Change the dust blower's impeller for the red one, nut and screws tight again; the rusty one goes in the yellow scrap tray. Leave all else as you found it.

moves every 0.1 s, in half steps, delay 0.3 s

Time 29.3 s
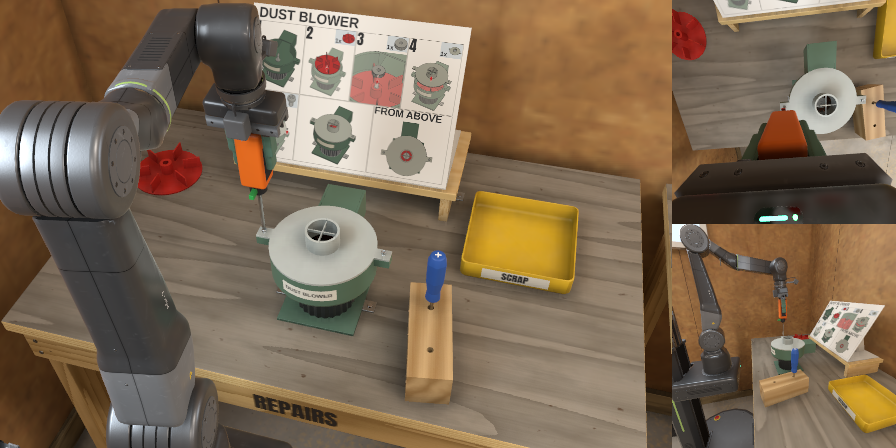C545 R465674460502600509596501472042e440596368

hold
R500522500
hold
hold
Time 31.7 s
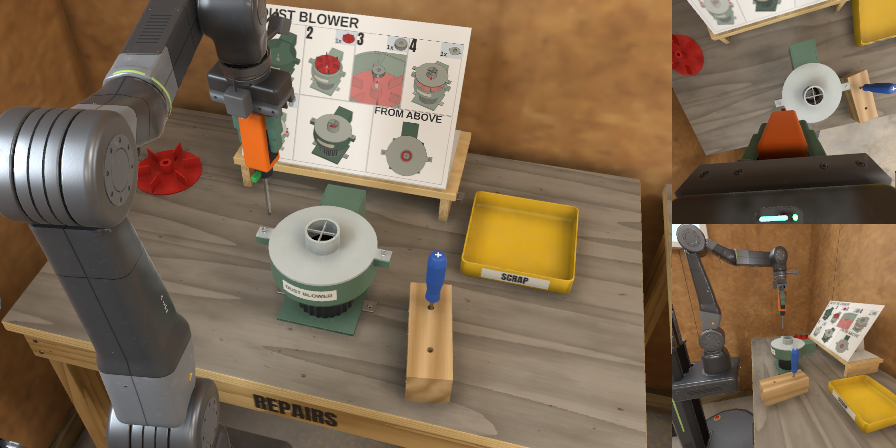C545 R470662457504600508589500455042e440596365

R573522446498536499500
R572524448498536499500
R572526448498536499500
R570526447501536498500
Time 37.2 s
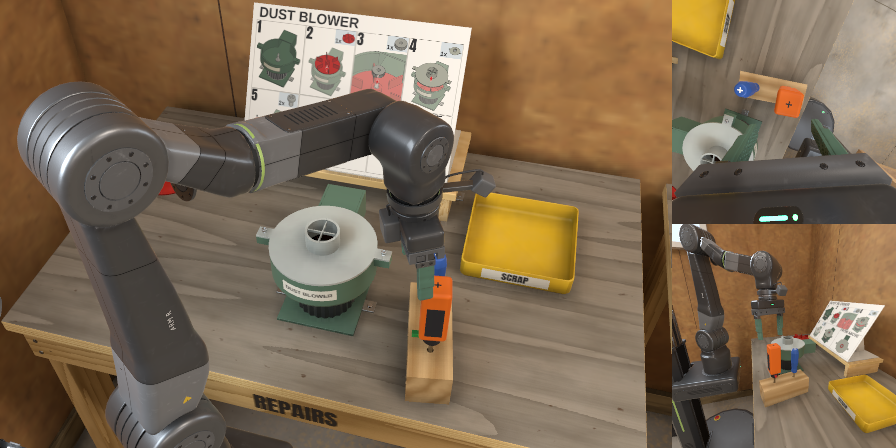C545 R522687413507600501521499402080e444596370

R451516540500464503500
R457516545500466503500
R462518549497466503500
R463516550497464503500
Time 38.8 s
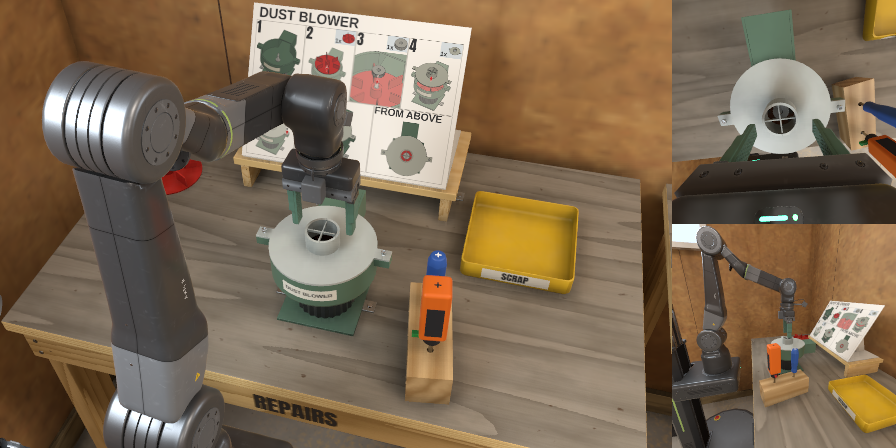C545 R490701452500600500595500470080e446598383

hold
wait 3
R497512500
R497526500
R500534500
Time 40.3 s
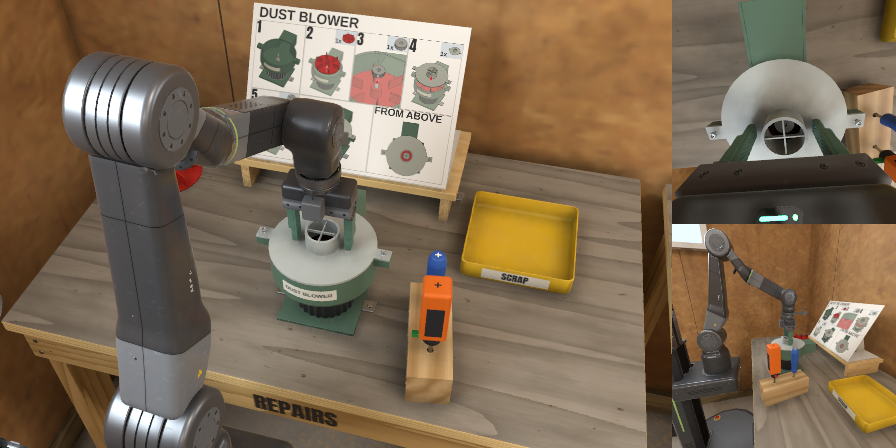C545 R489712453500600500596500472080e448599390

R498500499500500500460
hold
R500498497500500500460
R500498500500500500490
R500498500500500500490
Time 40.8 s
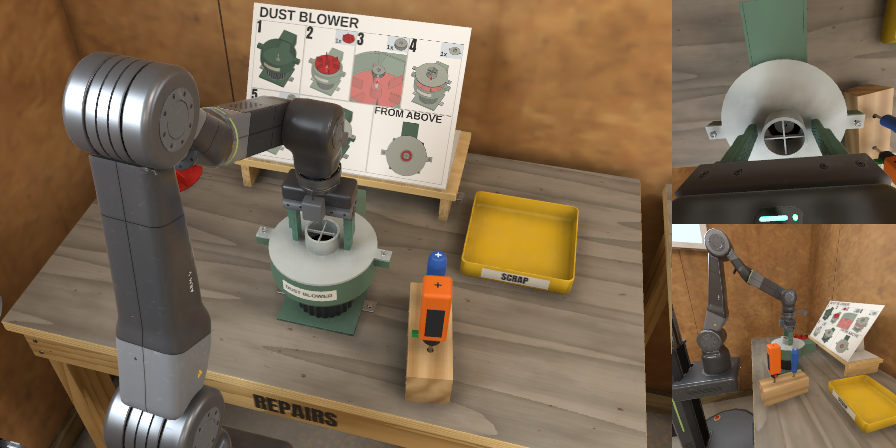C545 R489712453500600500596500473067e448599390

R498498499500500500490
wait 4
R500484500
R500468500
R496456505
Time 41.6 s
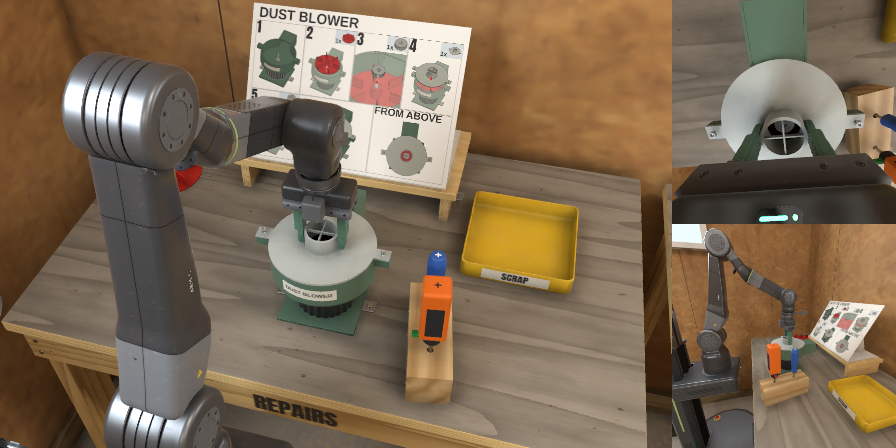C545 R489712453500600500596500473058e448599390

R490454515
R473468545
R456488575
R447502591
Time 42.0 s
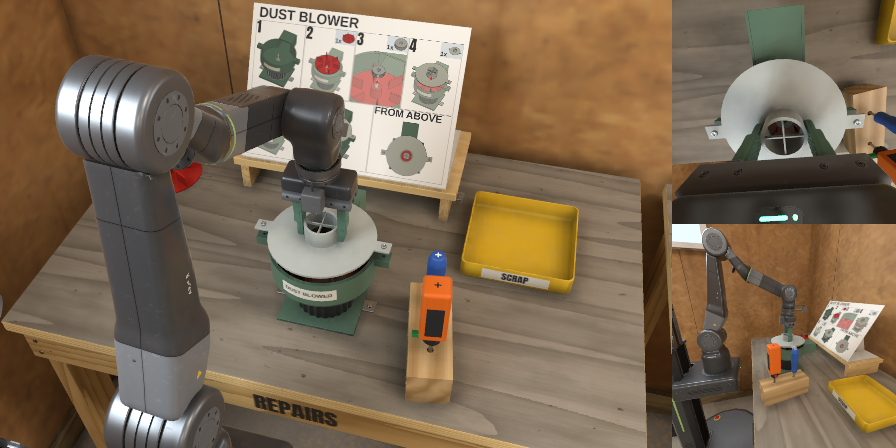C545 R489706453500600500596500473058e447598387

R448508594
R446510593
R441510589
R431508580
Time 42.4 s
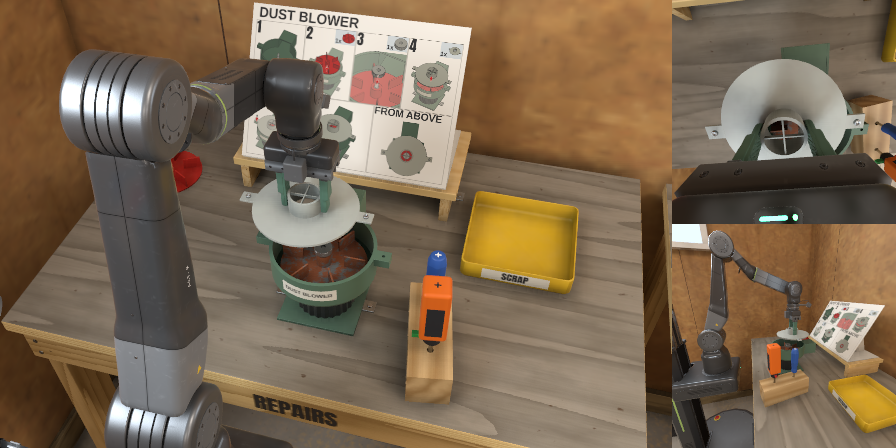C545 R481703468500600499596500473058e446600394

R422510568
R416526545
R416546523
R433568509
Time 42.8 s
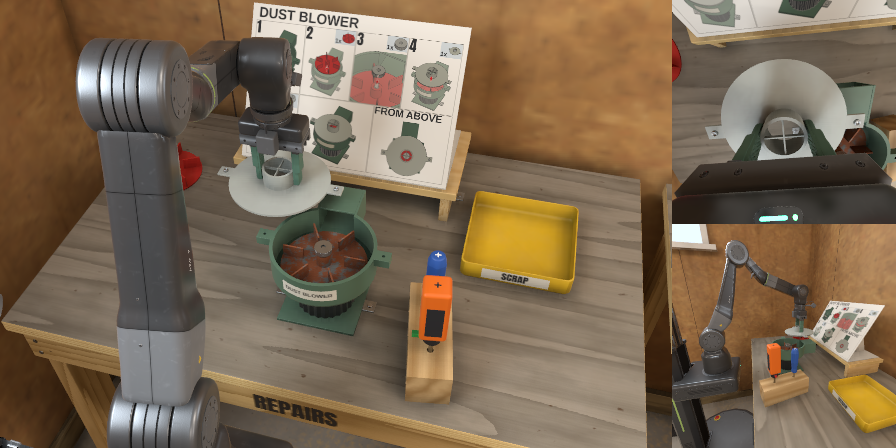C545 R468705488500600499596500473058e444605409

R456584503
R476592501
R486592498
R493582496
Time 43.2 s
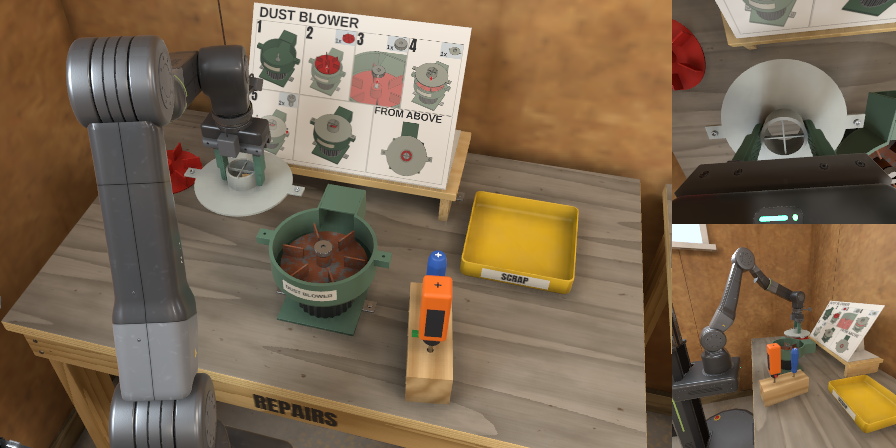C545 R450716495500600500596500473058e437609417

R497568497
R500550497
R501534498
R503518497
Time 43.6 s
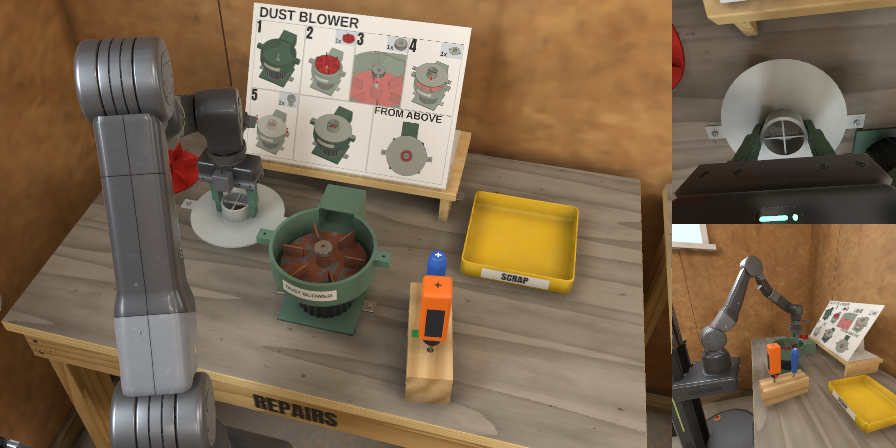C545 R446736496500600500596500473058e435615428

R503510497500500500516
R500502497
R500502497
hold
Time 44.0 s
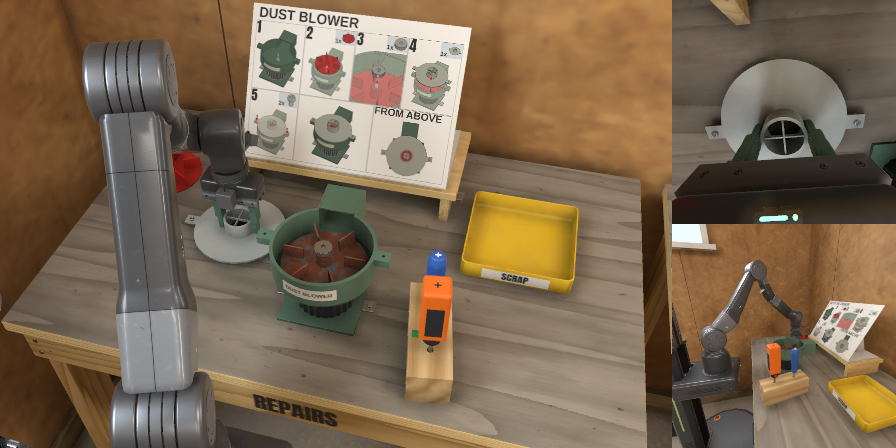C545 R446745496500600500596500473058e435619433

hold
hold
hold
hold
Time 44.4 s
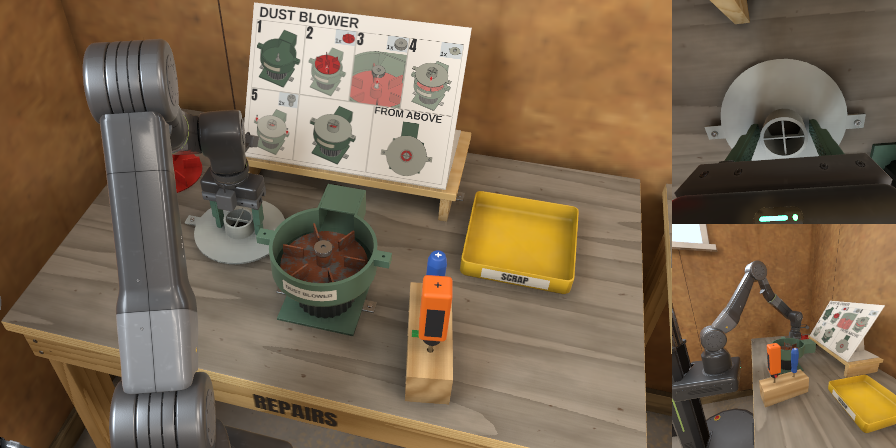C545 R446746496500600500596500473074e435620433

hold
hold
R503498497
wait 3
R501480498
R501458498500502500500
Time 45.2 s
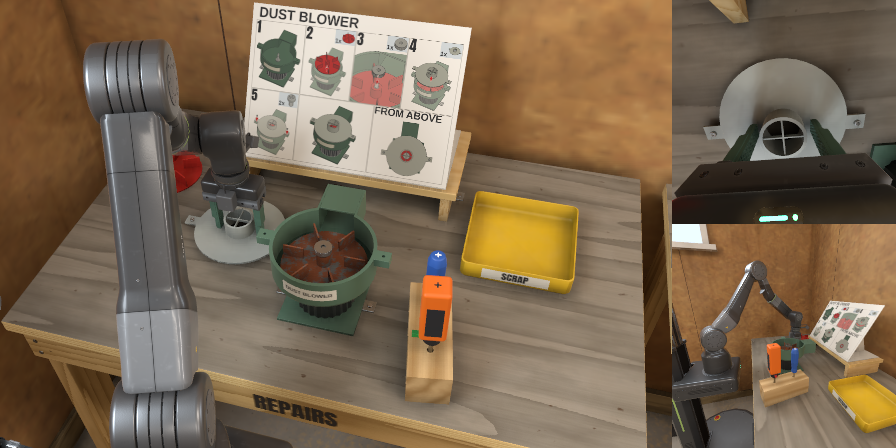C545 R446746496500600500596500473074e435620433

R501434496500510500500
R505418491500518500466
R516408484500528500500
R527406473500534500500
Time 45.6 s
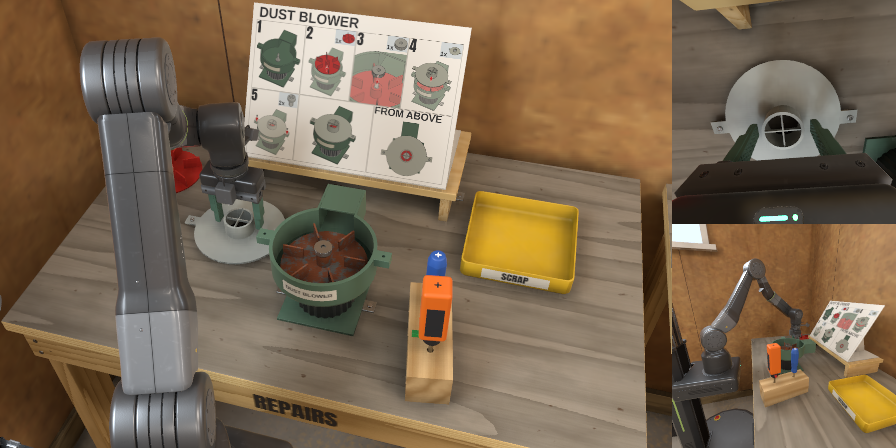C545 R447740495500600500596500471074e435618431

R540416458500536500500
R553428445500536500500
R562442437500536500500
R568454431500536500500
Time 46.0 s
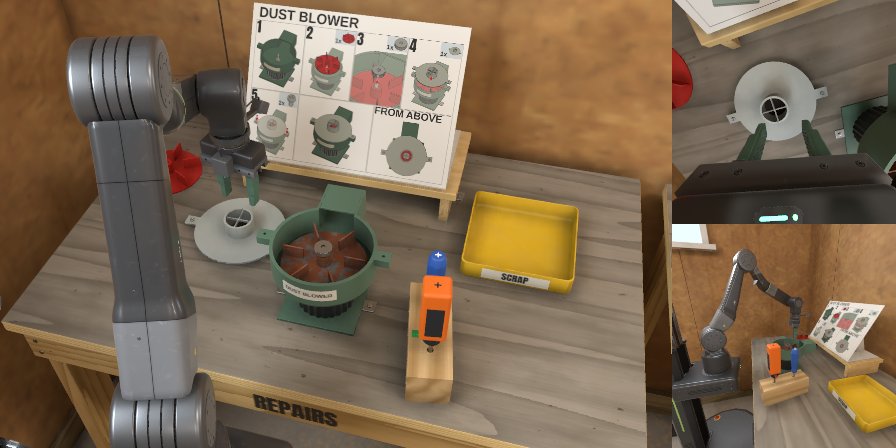C545 R451720491500600500587500451041e437609418

R570466428500536500500
R574474426498536499500
R574476426498534499500
R573478425500534500500
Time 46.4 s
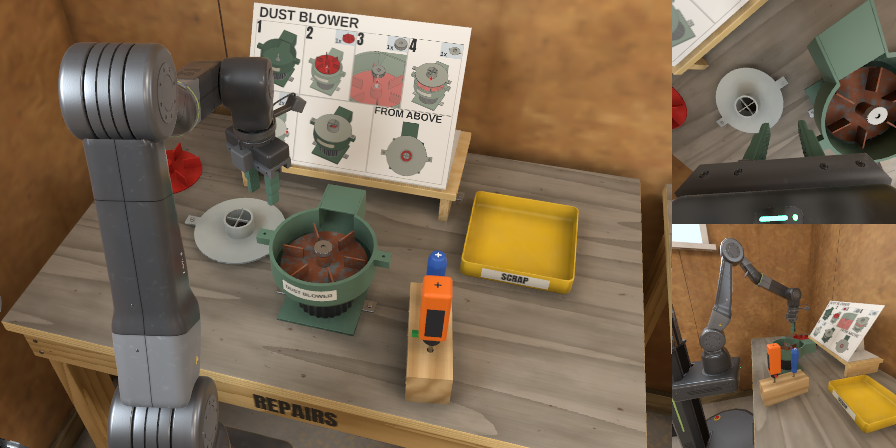C545 R465708477500600501570501429040e442602402

R570482428500536500500
R565490434498532499500
R546508455498524499500
R524522478498524499500
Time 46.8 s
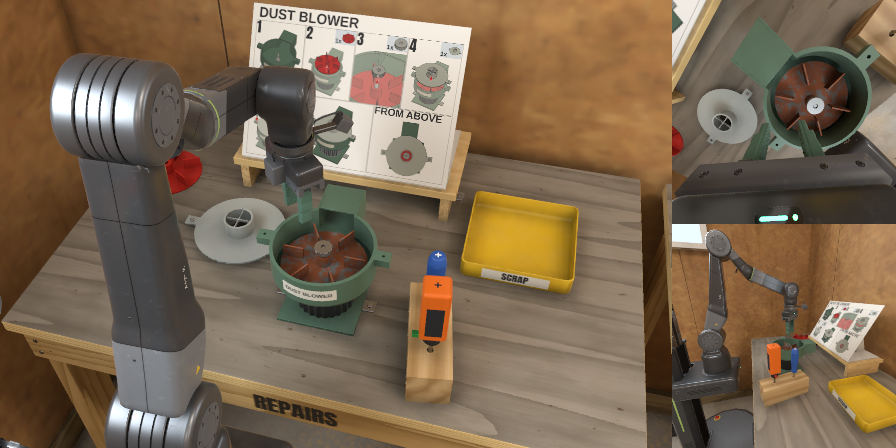C545 R481703461499600501548501412040e445599390

R508518494498550499500
R501506498498580499500
R498500499500594500500
R498500499500598500500
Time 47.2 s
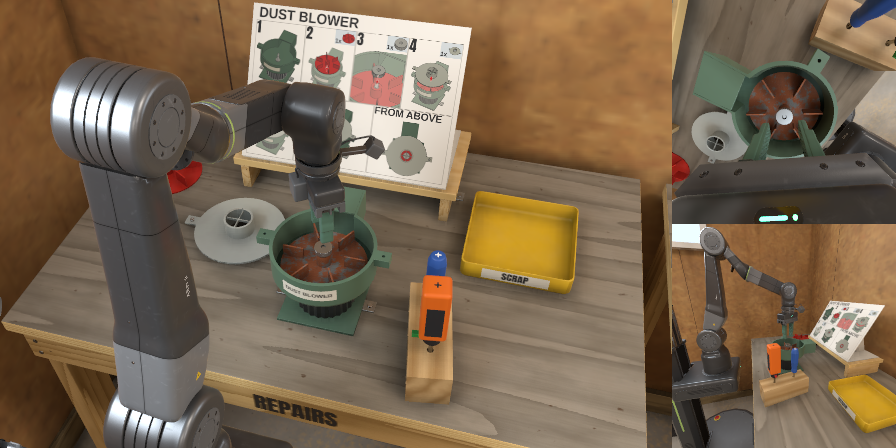C545 R489705453500600500526500403040e447598386

R498498499500600500500
R500498500501592498500
R500500500501556498500
R498500499500518500500
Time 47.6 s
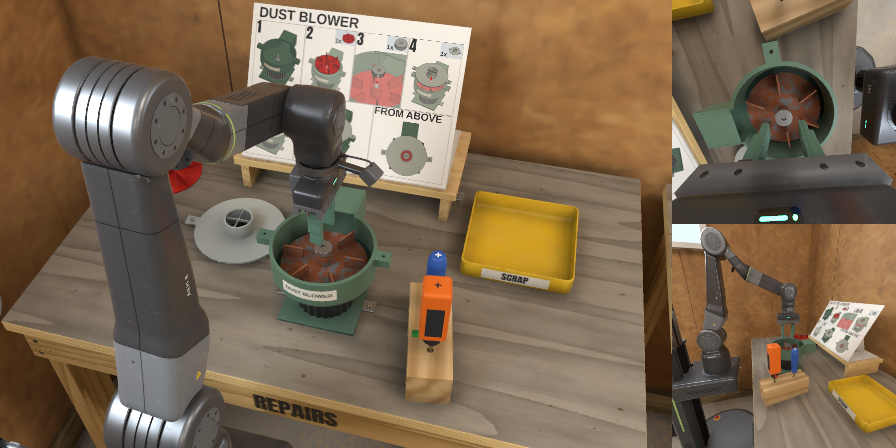C545 R489706452500600500456500410040e447598386

hold
R500498500500500500500
hold
hold
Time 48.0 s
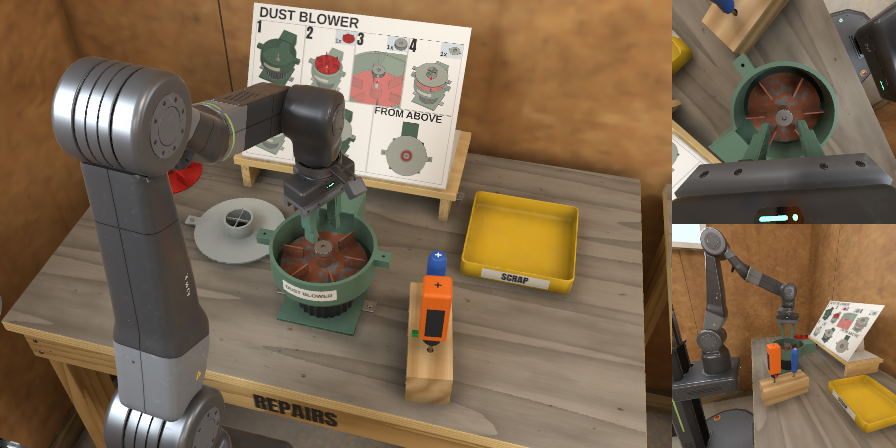C545 R489706453500600500428500431040e447598386

hold
hold
R498500499
hold
R497500500
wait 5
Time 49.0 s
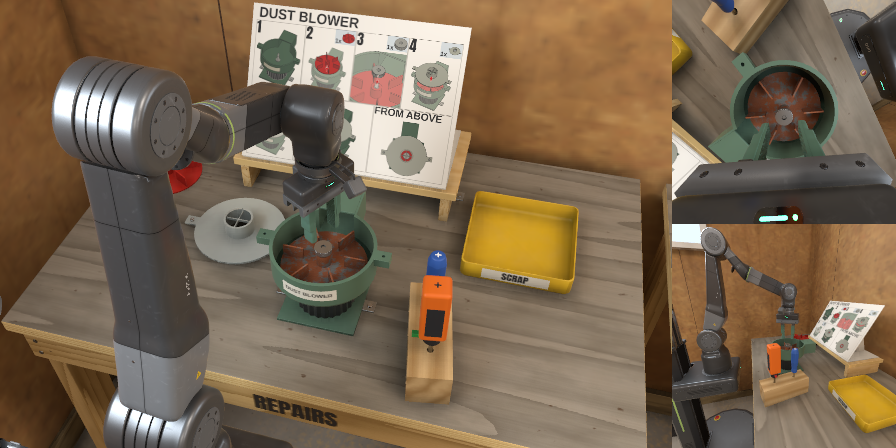C545 R489706453500600500428500431040e447598386

hold
R500512497
R500526497
R500538497
R500542497
R498538499
R498528499
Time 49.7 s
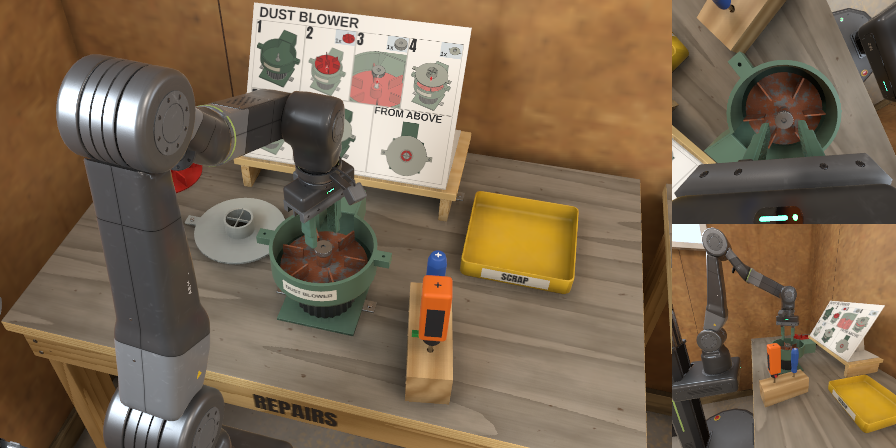C545 R489710453500600500428500431040e448599388

R500514497
hold
R500500500
R500500500500500500460
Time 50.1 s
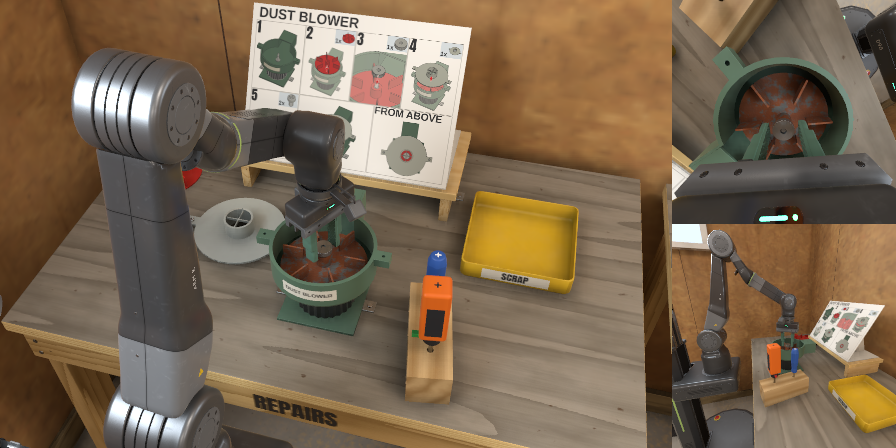C545 R489717452500600500428500431040e450600393

hold
R498498499
hold
hold
